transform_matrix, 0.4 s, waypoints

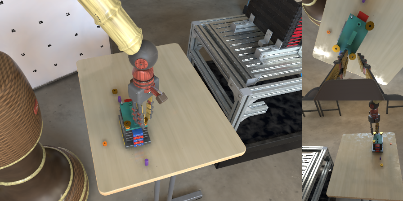R 603 -173 841, 0 0 -100, 83 56 0, 33. Camera 512 -713 1538, 14 66 -74, 98 -20 1
matrix: -0.559 0.829 0.002 0.603 0.829 0.559 -0.001 -0.173 -0.002 0.002 -1.000 0.841; gripper: 0.033

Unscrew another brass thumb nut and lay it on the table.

matrix: 0.149 0.989 0.010 0.602 0.989 -0.149 -0.001 -0.174 0.001 0.010 -1.000 0.843
